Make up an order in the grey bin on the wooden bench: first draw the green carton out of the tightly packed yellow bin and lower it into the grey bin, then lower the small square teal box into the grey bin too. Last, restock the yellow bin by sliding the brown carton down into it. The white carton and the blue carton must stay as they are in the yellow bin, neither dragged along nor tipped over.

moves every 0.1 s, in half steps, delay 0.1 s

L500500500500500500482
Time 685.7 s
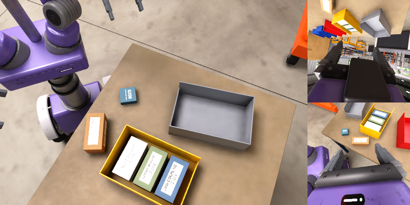C564 R390654319575565512521495402094e309599375 L474650405530563429591503542094e385601467

L502508484502504500500
L506518458504508499500
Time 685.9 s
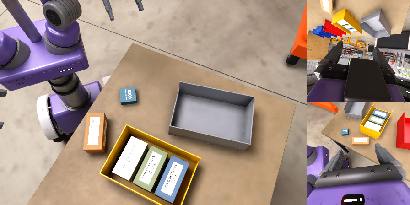C564 R389654319575565512521495402094e309599375 L474650404530563429591503541094e385601467

L512532427508514497500
L513544403511520495500
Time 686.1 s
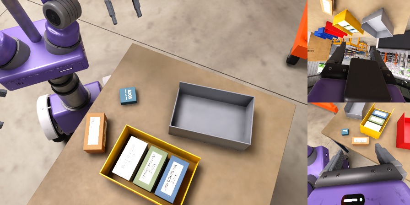C564 R389654319575565512521495402094e309599375 L475653398528565429593502538076e388600466

L515550389513524494500
L516552385513524494500
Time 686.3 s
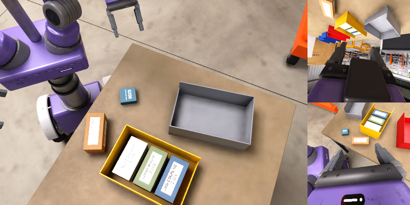C564 R390654319575565512521495402094e309599375 L476658387523568430596499529076e397597463

L518552385513524494500
L518552383513524494500
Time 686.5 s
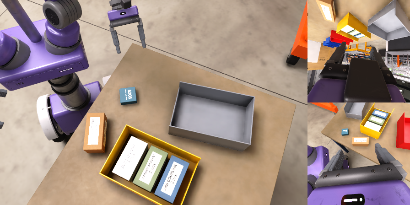C564 R390654319575565512521495402094e309599375 L478664374518571432598495520076e409595458

L518550383513524494500
L516550385513524494500
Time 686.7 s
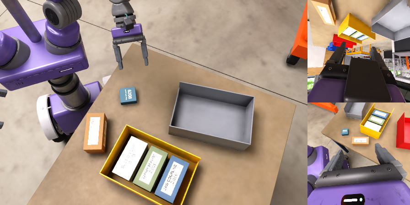C564 R390654319575565512521495402094e309599375 L480670361513574434599492510076e421595450

L516550385513524496500
L518550383511524495500
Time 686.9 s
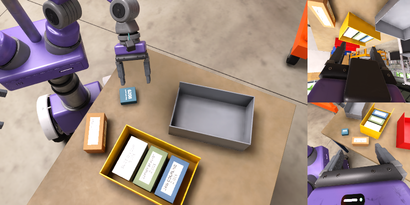C564 R390654319575565512521495402094e309599375 L481676349508578437600490501076e432597441

L520552384511524493500
L518552385513524494500
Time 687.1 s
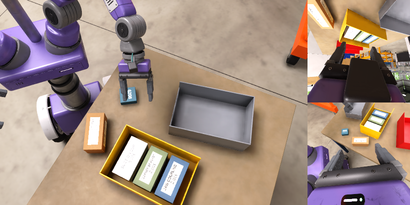C564 R390654319575565512521495402094e309599375 L483681336503580440599489491076e443602431

L518552385513524494500
L520552386513524494500
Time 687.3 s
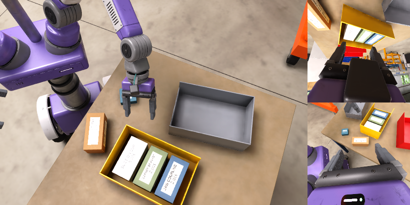C564 R390654319575565512521495402094e309599375 L485687323500583445597488481076e451608420

L519552392513522494500
L518550399511520493500
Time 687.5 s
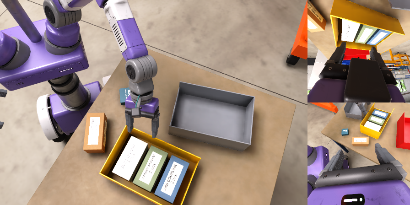C564 R390654319575565512521495402094e309599375 L487693311496586449595487471076e455616407

L514552411509518495500
L510564425507514495500
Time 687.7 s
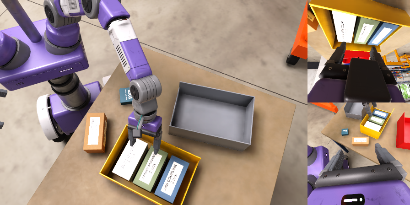C564 R390654319575565512521495402094e309599375 L489699300494588453592487463076e458627395

L508572441505510497500
L503562460
